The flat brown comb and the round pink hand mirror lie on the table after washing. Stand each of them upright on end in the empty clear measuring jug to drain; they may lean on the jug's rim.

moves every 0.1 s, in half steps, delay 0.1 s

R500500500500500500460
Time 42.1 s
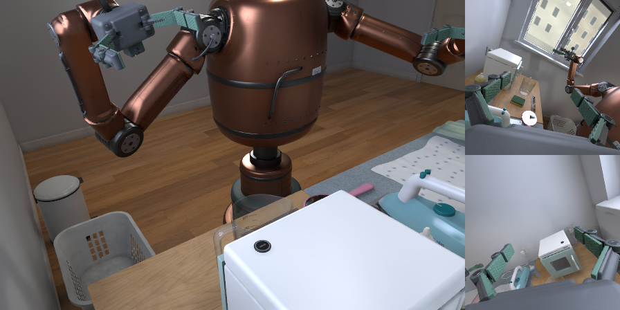C528 R469529392561507421422525442138e413604475 L610549435409507459459478588138e660578544

R508504503500498503460
R519508504501496508460
R541520508502490517460
R564532511505486526460
R582544517506480535460
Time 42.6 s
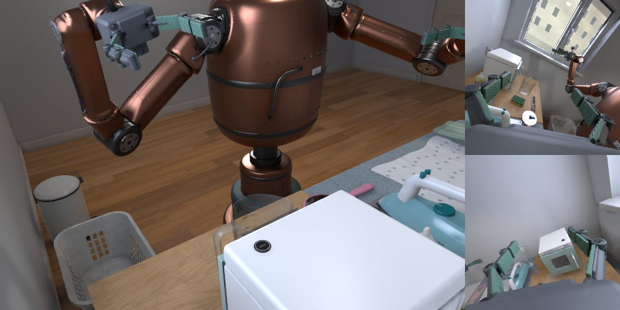C528 R473531392563511423423521440113e412602474 L610549435409507459459478588138e660578544

R589550522508478539460
R588554526507478540466
R584554528506476542500
R580556530506476542500
R574556531506476542500
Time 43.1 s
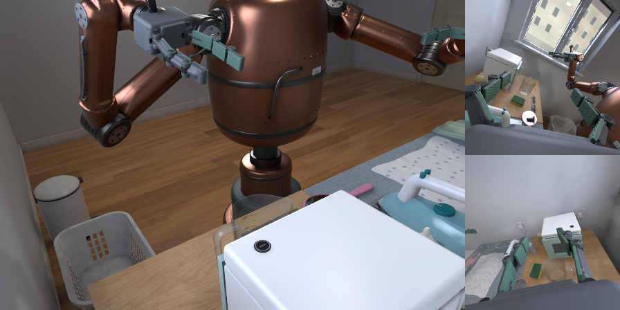C528 R493543398567536436431500428066e407590468 L610549435409507459459478588138e660578544

R568558533506476542500
R562558534506476542500
R556560535506476542500e496436462
R554558535504476541500
R548558536504476541500
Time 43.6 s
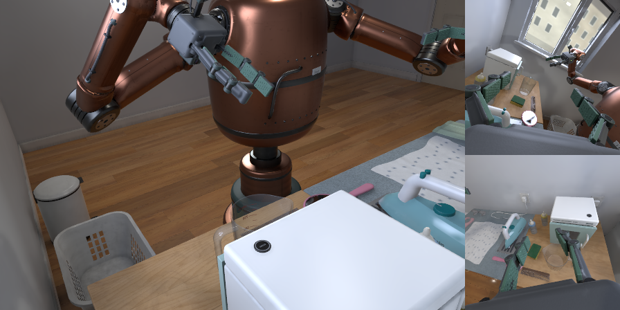C528 R507556405562559449447484417066e406575460 L610549435409507459459478588138e660578544

R544558538504476541500
R540558537504474541500
R537558538504474541500
R534558535504474541500
R531558536504474541500
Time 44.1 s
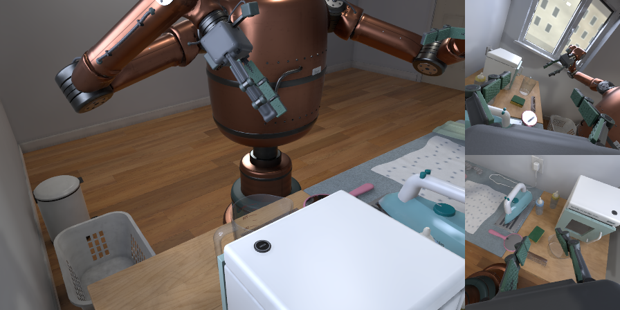C528 R516568412549578461470473409066e408558451 L610549435409507459459478588138e660578544

R526558535504476541500e547448448
R525556534504476541500e559470442
R525558534506474539500
R525560534507474540500
R526564535507472540500
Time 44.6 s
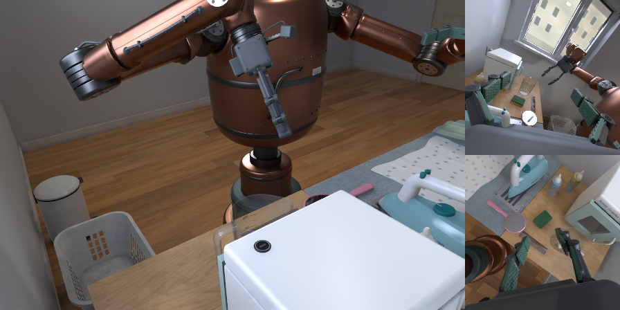C528 R521581420530591471496471404066e421552439 L610549435409507459459478588138e660578544

R526564532506474539500e586506445
R527568530506474539500e587490450
R528574529506474539500e585480454
R530582527507474540500e594480455
R531592526507474540500e597484458
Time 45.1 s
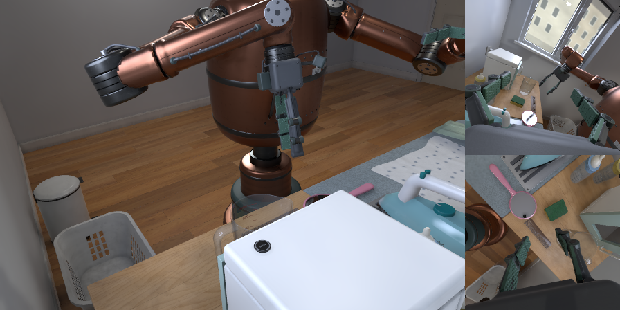C528 R527595426509597478520477405066e436551430 L610549435409507459459479588138e660578544

R533596520506474539500e603492462
R531600516503474540500e605494466
R528592513503474540500e612490471
R526582512502474541500e614484475
R518570509501476538500e606478482
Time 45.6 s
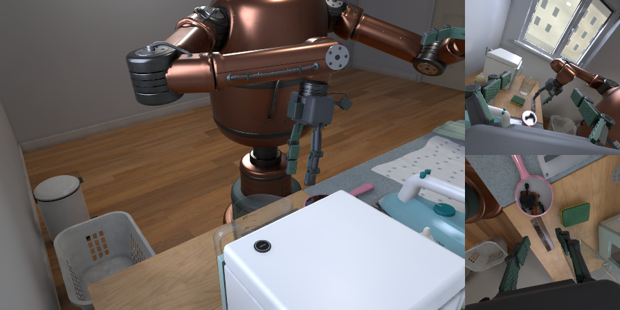C528 R534617429480596481545491411066e463549421 L610550435409507459459478588138e660578544

R509564504500480533500e590484490
R497564498499486524500e556498495
R486568492e527514500 L499498502
R483564490499496504500
R486552492
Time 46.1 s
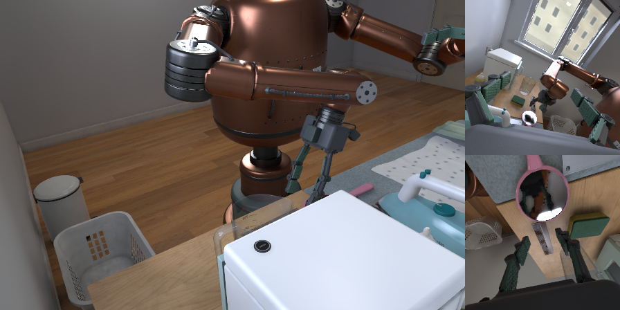C528 R534631429466591478554500416066e476549420 L610549435409507459459478588138e660578544

R491536496500498500500
R497522498
hold
R500504500
hold
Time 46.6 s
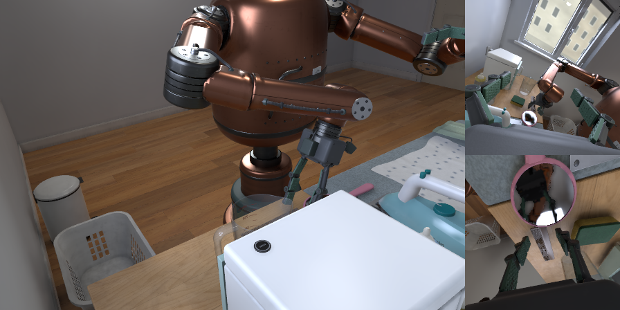C528 R533636428466591477555500416066e475551420 L610549435409507459459478588138e660578544

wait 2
R498502503
R496504505
R496506505500502500500
R498508503
R499510504
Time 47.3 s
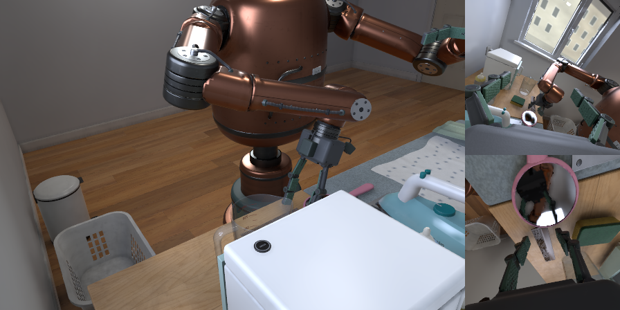C528 R532637429466591478555500416066e475552420 L610549435409507459459478588138e660578544

R499512502
R499512502
R500512500
R500514500
R500500500
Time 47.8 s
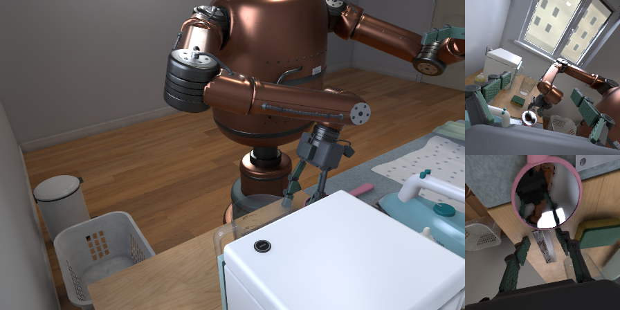C528 R532639429466591478554500416066e475553420 L610549435409507459459479588138e660578544

hold
hold
hold
hold
hold
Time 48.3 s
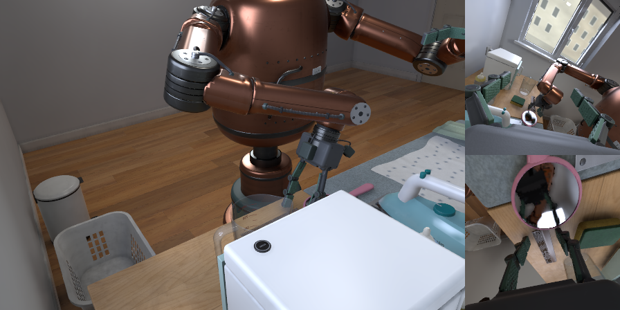C528 R532639429466591478554500416066e475553420 L610549435409507459459478588138e660578544

R500498500500500500462
hold
R500496500
hold
hold
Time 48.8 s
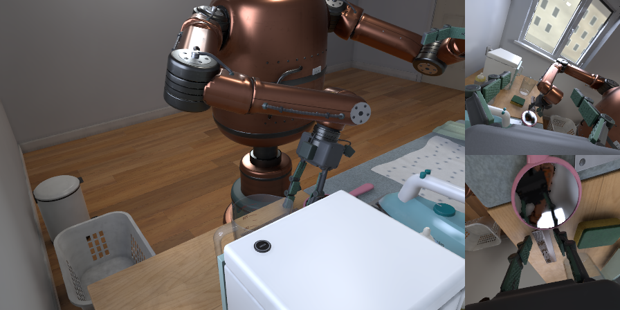C528 R532639429466591478554500416047e475553420 L610549435409507459459478588138e660578544

hold
hold
hold
hold
R499484502
